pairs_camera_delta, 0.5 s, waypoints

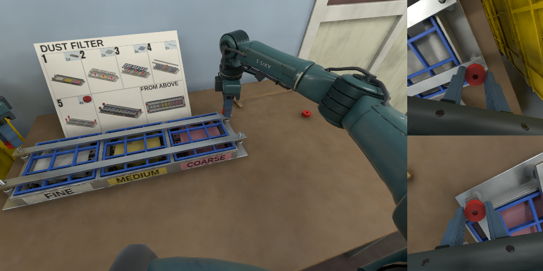R 78 -86 659, -1 72 69, 2 69 -72, 30. L -509 13 525, 1 74 68, -93 -24 27, 30. Base. Head -17 43. Camera 460, 0 -73 -68

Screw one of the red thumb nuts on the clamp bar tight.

R: position x=+0 y=-1 z=+0 rotation rx=+0.0 ry=+12.3 rz=+11.5 grip=-5 | L: position x=+0 y=+0 z=+0 grip=-12 | base forward=+0 left=+0 turn_left=+0.0 | head pan=+0.2 tilt=+0.0
